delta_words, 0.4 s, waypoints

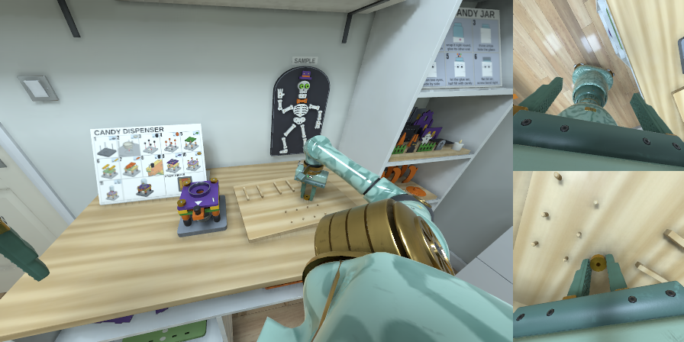R 203 446 530, 0 100 0, -88 0 48, 25. L -280 194 54, 0 100 0, 51 0 86, 110. Base. Head -60 32. Camera 479, 0 53 85, 100 0 0

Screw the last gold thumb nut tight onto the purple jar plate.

R left 2 up 15 near 1 cw 1 close 9 L right 0 B500500500
